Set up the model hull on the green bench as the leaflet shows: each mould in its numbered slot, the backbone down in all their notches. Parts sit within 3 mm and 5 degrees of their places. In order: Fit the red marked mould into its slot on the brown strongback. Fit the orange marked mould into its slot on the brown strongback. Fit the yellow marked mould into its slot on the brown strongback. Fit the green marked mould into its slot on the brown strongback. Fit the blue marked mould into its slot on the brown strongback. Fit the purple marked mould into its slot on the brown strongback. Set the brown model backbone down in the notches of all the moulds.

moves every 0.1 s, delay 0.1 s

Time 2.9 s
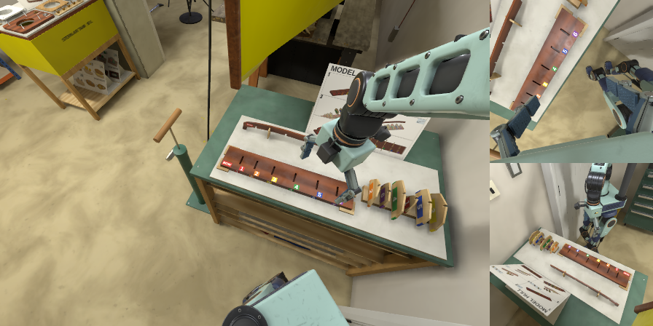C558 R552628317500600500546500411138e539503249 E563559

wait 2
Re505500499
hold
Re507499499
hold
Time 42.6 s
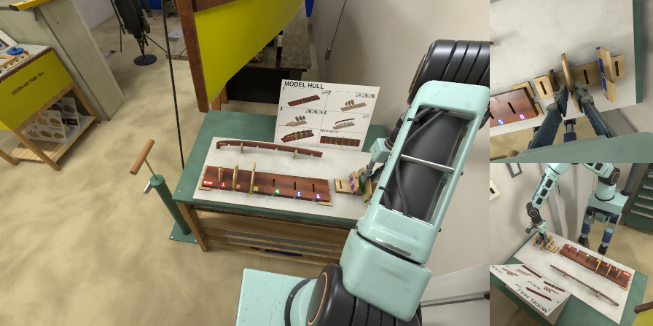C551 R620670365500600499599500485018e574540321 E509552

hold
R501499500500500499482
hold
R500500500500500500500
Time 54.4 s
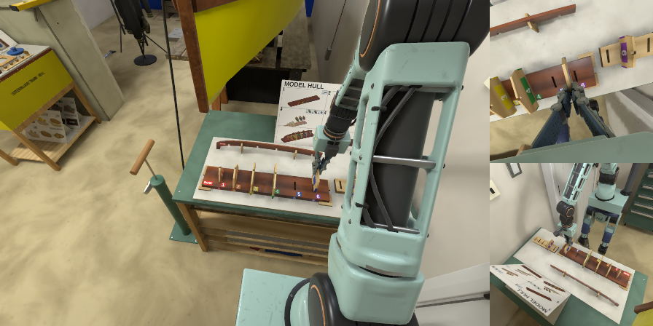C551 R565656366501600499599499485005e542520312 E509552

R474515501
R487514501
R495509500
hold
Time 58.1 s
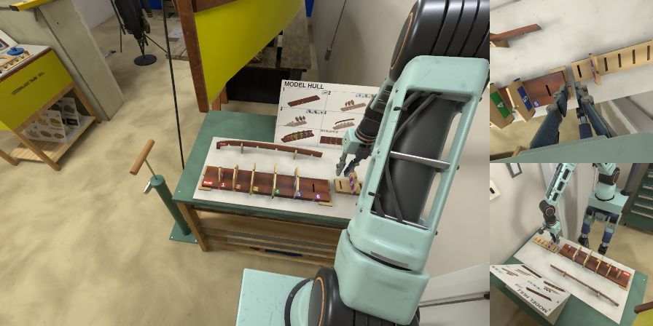C551 R598660367500600499599500485018e562529317 E509552

R531505500
R519507500
R508505500
hold
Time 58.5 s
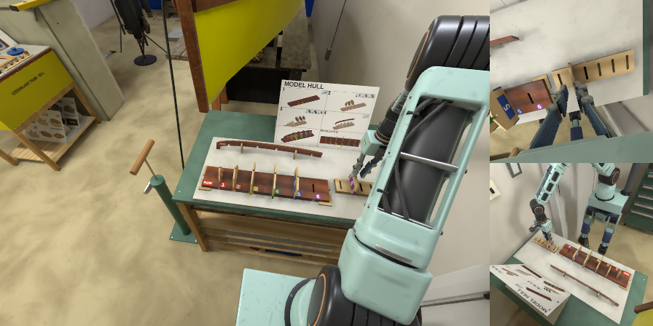C551 R610662367500600499599500485018e568533318 E509552

hold
hold
R500506500
R501513500
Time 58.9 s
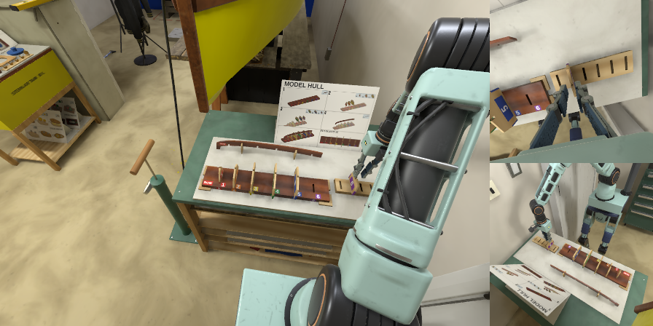C551 R610662367500600499599500485018e568533318 E509552

R501519501
R500521501
R500519499
R500515499
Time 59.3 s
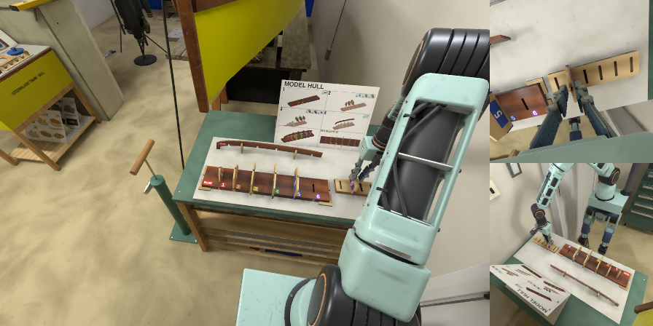C551 R610671367500600499599500485018e570538321 E509552

R500508500
hold
R500500500
R500500500500500500482
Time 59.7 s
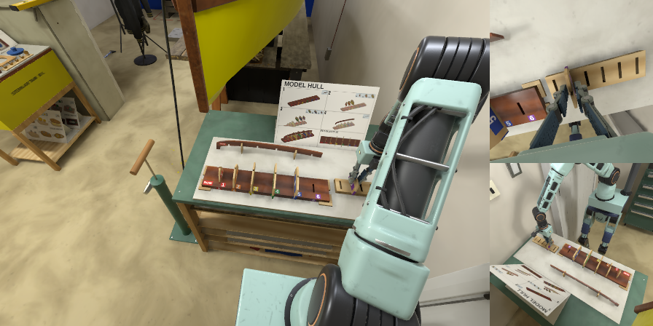C551 R611673367500600499599500485018e571539322 E509552

R500500500
hold
hold
hold
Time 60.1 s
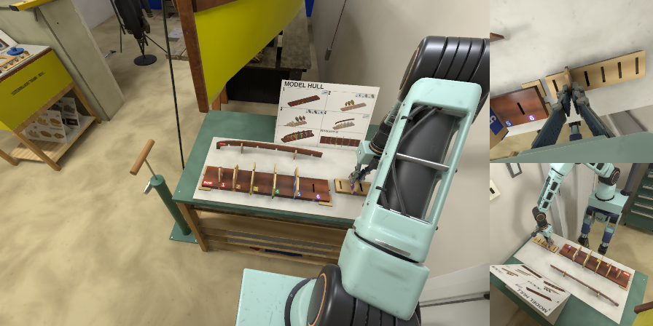C551 R611673367500600499599500485006e571539322 E509552

hold
hold
hold
R500491500
R499482500
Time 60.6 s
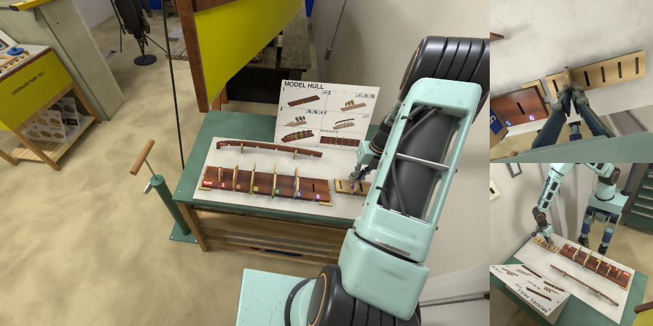C551 R611673367500600499599500485005e571539322 E509552

R492473499
R482472498
R468479498e475480493
R455491497e471483496
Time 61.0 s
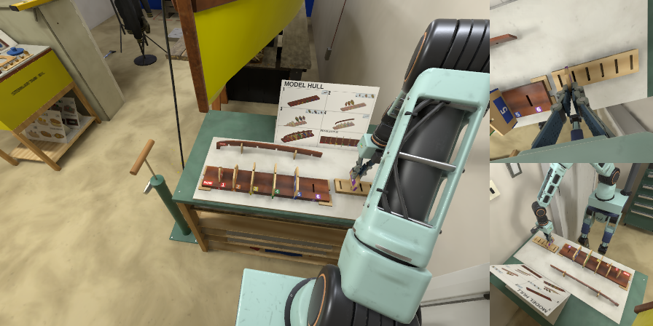C551 R607663367500600500599500485005e566532318 E509552

R447497496e470486496
R446498495e471487495
R448500496e474490496
R455504497500500501500e478494498
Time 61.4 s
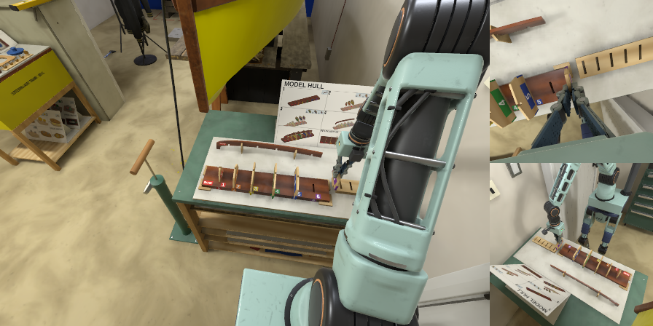C551 R583660365501600500599499485005e551524315 E509552

R470510498
R484513499
R494510499
hold
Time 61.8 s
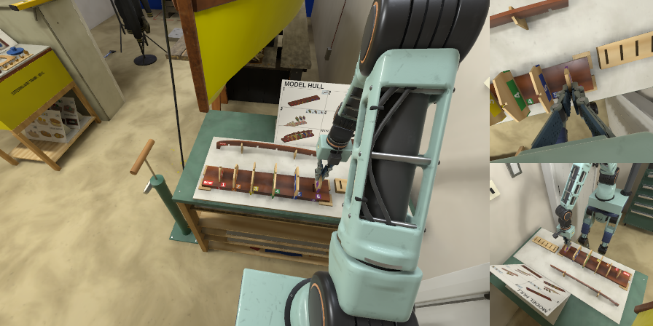C551 R571664364500600500599500485005e547524316 E509552

hold
hold
R500505501
R500509501
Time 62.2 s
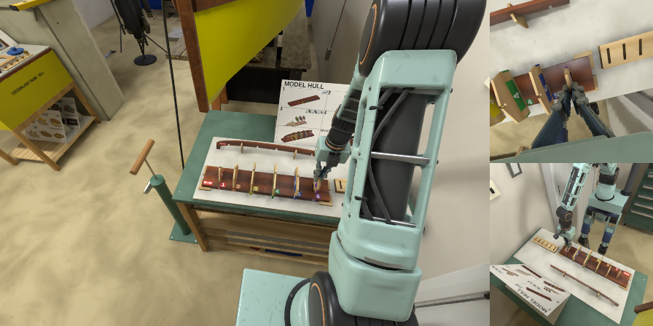C551 R571665364500600500599500485005e547525317 E509552

R501511500
R501510500
R500512500
R500512500
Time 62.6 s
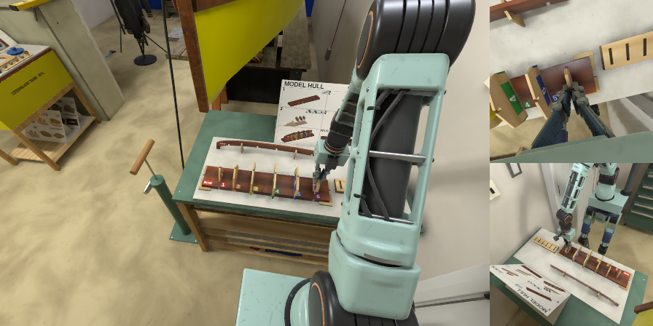C551 R571670364500600500599500485005e548528320 E509552

R500508500
hold
hold
R500502500500500500512
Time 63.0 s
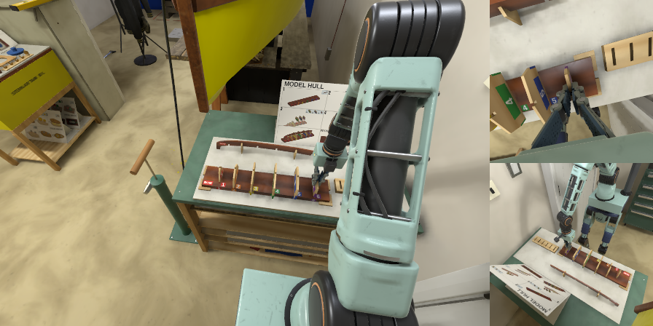C551 R571672364500600500599500485005e548529321 E509552

hold
hold
hold
hold
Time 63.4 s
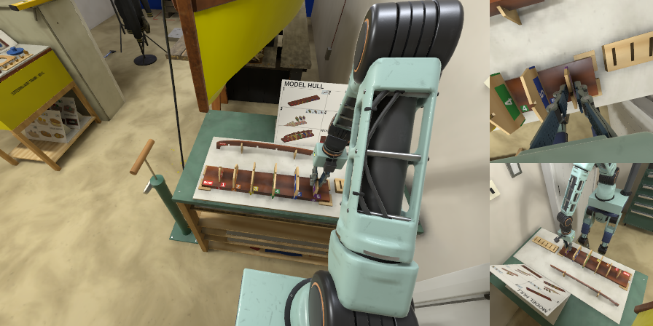C551 R571673364500600499599500485018e548530321 E509552

hold
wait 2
R500491500
R500481500
R499471501
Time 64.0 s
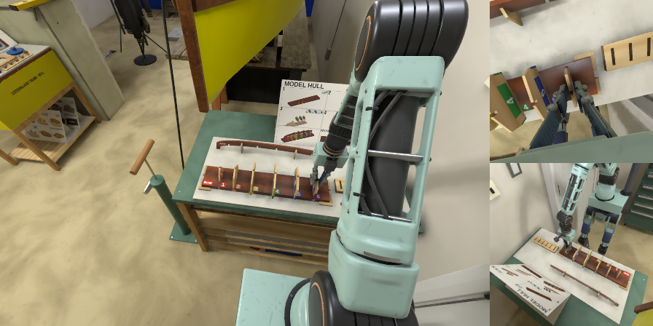C551 R571670364500600500599500485018e548529320 E509552

R497466503500499500500
R493473507500494500500
R490483511500489500500
R487493516499485500500
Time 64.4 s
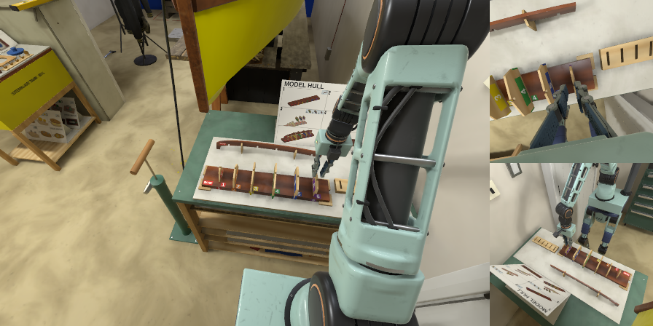C551 R569657367500600500600500493018e545521313 E509552

R484497519499483500500
R482500519500483500500
R482500519500482500500
R482500520500482500500
